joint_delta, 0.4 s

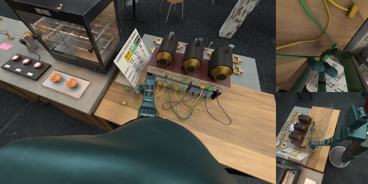R joints -11 28 56 0 -83 -65, 541 177 35, 16 62 -77, 18 75 64, 31, tips 0 30 106, 18 10 151, -18 10 151. Torso joints 834. Base. Head 19 60. Camera 93 22 852, 47 16 -87, 33 -94 0

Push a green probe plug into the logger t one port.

R516419684502395700486t500500499i484491491m516491491
